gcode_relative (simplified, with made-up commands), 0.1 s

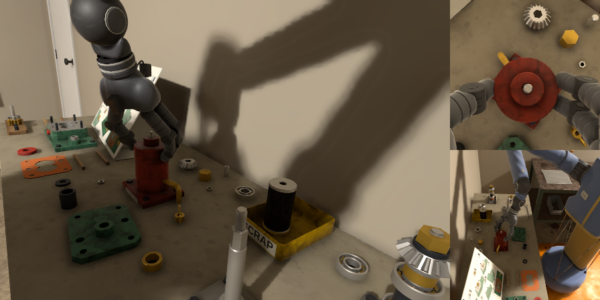R 747 -126 966, 44 6 -90, 16 -99 1, 66, tips 0 -45 176, 15 44 178, -15 44 178. Base. Camera 330 -503 1163, 85 40 -34, 44 -89 7

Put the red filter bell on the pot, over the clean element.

G91 G1 X0.0 Y0.0 Z0.0 A0.0 B0.0 C0.0 S52.2
M100 (thumb) 0.0 -10.2 1.4
M100 (index) 0.0 6.7 0.6
M100 (middle) 0.0 6.7 0.6
